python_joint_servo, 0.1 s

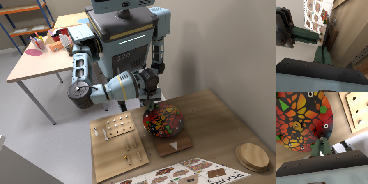R joints 98 26 -85 107 -102 93 -70, 437 -73 64, 0 0 -100, -50 -87 0, 12. L joints 24 4 -64 104 -80 -61 -13, 413 -47 34, 100 -8 0, 0 -1 -100, 6. Torso joints 447. Base. Camera 873 -361 685, -65 33 -69, 51 85 -8
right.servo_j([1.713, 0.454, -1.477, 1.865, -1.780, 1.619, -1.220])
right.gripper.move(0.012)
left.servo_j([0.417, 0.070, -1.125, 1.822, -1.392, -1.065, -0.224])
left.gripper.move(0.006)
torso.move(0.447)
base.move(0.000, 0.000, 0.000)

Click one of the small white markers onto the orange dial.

right.servo_j([1.709, 0.454, -1.480, 1.861, -1.786, 1.613, -1.227])
right.gripper.move(0.000)
left.servo_j([0.416, 0.069, -1.123, 1.822, -1.387, -1.066, -0.222])
left.gripper.move(0.000)
